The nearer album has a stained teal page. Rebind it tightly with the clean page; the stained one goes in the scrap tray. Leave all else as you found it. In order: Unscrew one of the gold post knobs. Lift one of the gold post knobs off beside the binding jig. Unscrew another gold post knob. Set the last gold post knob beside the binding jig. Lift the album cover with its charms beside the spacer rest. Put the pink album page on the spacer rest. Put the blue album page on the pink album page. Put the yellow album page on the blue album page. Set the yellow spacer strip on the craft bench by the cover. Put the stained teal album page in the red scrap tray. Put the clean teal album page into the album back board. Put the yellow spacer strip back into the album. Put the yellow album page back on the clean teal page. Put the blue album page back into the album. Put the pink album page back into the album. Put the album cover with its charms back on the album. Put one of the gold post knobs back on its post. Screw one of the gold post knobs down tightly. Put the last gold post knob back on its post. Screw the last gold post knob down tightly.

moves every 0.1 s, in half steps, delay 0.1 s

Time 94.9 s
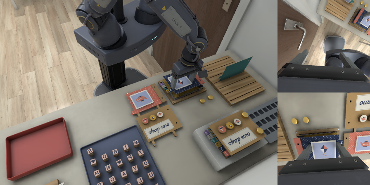C554 R548652371500600500410500457083e492538374 L575581468500600500430500428110e526522529

R427486472
R403494460
R384498452
R383498453
R385500454
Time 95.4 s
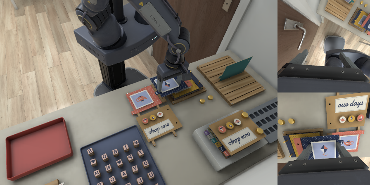C554 R530649363500600500410500457083e478533373 L575581468500600500430500428110e526522529

R398504460
R421520468
R447536479
R474550489
R490554499
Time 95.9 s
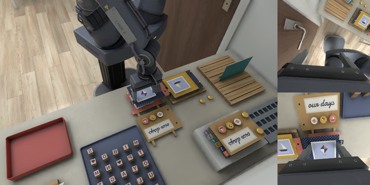C554 R507653354500600500410500457083e465531371 L575581468500600500430500428110e526522529

R497542502
R499526503
hold
hold
R500500500
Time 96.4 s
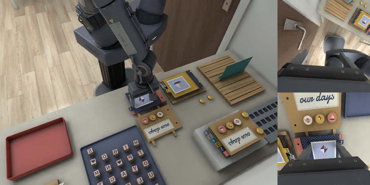C554 R506663353500600500410500457083e470535366 L575581468500600500430500428110e526522529

hold
R498500501500500500515
hold
hold
hold
R498498501
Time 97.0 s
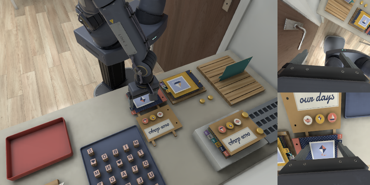C554 R506663353500600500410500457098e470536366 L575581468500600500430500428110e526522529

R498496501
R500492500
R500490500
R501484502
R500468504
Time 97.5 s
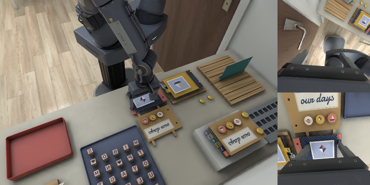C554 R506661353500600500410500457098e470535367 L575581468500600500430500428110e526522529

R506450506
R527450512
R554466523
R584482536e543506504
R605492545
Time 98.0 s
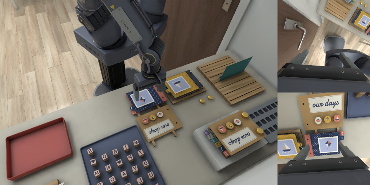C554 R514652356500600500410500457098e468531371 L575581468500600500430500428110e526522529

R615498551
R617500550
R602504544
R590510539
R561524528
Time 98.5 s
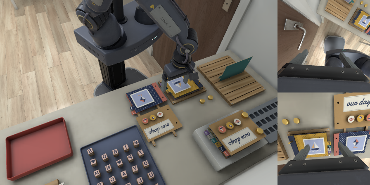C554 R542652368499600500410499457098e487536373 L575581468500600500430500428110e526522529

R534536516
R510534506
R503524501
R499510498
R497504499
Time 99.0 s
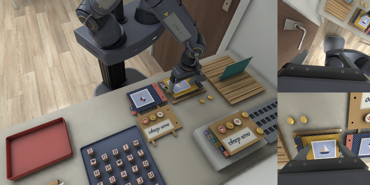C554 R549659371499600500410500457098e497542374 L575581468500600500430500428110e526522529

hold
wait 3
R496500500
hold
hold
hold
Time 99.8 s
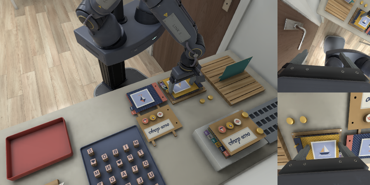C554 R549660371500600500410500457098e497542374 L575581468500600500430500428110e526522529

R498500501500500500479
hold
hold
hold
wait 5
R497494499
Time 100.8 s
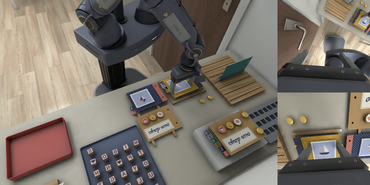C554 R549660371500600500410500457083e497542374 L575581468500600500430500428110e526522529

R497488499500500500490
R498480501
R498474501
R498468501
R496464500
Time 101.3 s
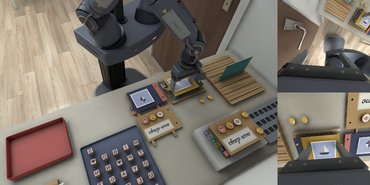C554 R549656371500600500409500458083e495540374 L575581468500600500430500428110e526522529

R483468494
R463474486
R432486472e442480486
R405494461e429480482
R388498455
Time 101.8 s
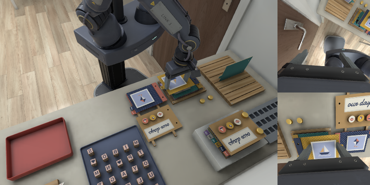C554 R539650367500600500409500457083e486535374 L575581468500600500430500428110e526522529

R385498454
R389500456
R396502457
R420516467
R444530478
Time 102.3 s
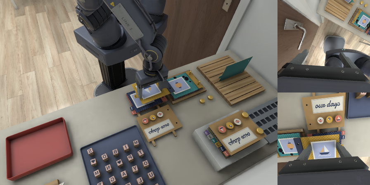C554 R511650355500600500409500457083e467530372 L575581468500600500430500428110e526522529

R469544490
R487548498
R498540501
R500526500
R500510500
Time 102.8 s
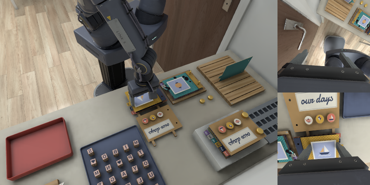C554 R506661353500600500410500457083e468534368 L575581468500600500430500428110e526522529

hold
hold
hold
R498500501500500500515
hold
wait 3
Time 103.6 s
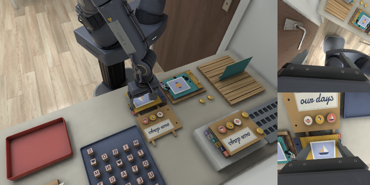C554 R506661353500600500410500457097e469535367 L575581468500600500430500428110e526522529

hold
R499496503
R499490503
R498480501
R498472501
R500474500
